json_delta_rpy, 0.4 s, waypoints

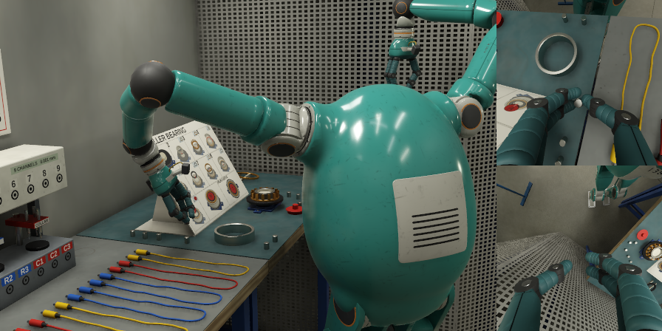R 324 -297 365, 1 -1 -100, 6 100 -1, 19, tips 0 -19 145, 12 17 146, -12 17 146. L 237 423 87, -8 -46 -88, -83 52 -19, 3, tips 0 12 145, 12 -5 145, -12 -12 147. Base. Camera -1209 794 577, 91 -34 -24, -36 -93 -3

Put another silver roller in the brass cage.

{"right": {"position": {"x": 0.3, "y": 0.0, "z": -0.4}, "thumb": {"thumb_x": 0.0, "thumb_y": 0.3, "thumb_z": -0.5}, "index": {"index_x": 0.0, "index_y": 0.5, "index_z": 0.8}, "middle": {"middle_x": 0.0, "middle_y": 0.5, "middle_z": 0.8}}, "left": {"position": {"x": 30.7, "y": -84.8, "z": 2.9}, "rotation": {"roll": -0.3, "pitch": 0.2, "yaw": -15.5}, "grip": 0.00, "thumb": {"thumb_x": 0.0, "thumb_y": -4.4, "thumb_z": -1.7}, "index": {"index_x": 0.0, "index_y": -0.6, "index_z": 0.1}, "middle": {"middle_x": 0.0, "middle_y": 7.2, "middle_z": -2.4}}}
